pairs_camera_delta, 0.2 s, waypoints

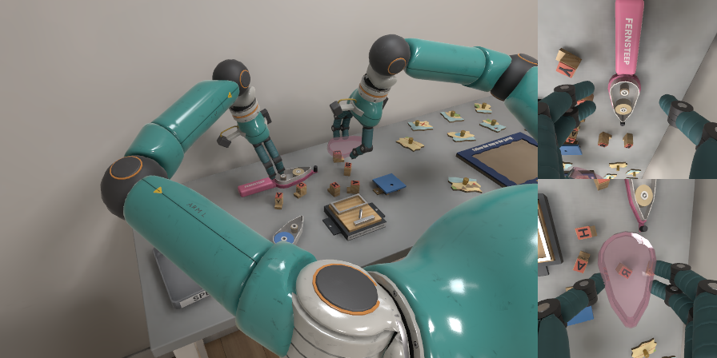R 184 -82 844, -15 62 77, -35 -76 54, 43, tips 0 -30 145, 12 32 146, -12 29 147. L -1 -42 863, 30 65 70, -39 -58 71, 67, tips 0 43 145, 12 -42 147, -12 -42 147. Base. Camera 573, -6 -79 -62

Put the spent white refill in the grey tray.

R: position x=+4 y=-1 z=-1 rotation rx=-0.1 ry=+0.1 rz=+0.0 grip=-15 thumb thumb_x=+0 thumb_y=+37 thumb_z=-17 index index_x=+0 index_y=-30 index_z=-10 middle middle_x=+0 middle_y=-30 middle_z=-11 | L: position x=+35 y=-11 z=+10 rotation rx=-3.6 ry=-4.3 rz=+5.4 grip=+1 thumb thumb_x=+0 thumb_y=+0 thumb_z=+0 index index_x=+0 index_y=-1 index_z=+0 middle middle_x=+0 middle_y=-1 middle_z=+0 | base forward=+0 left=+0 turn_left=+0.0
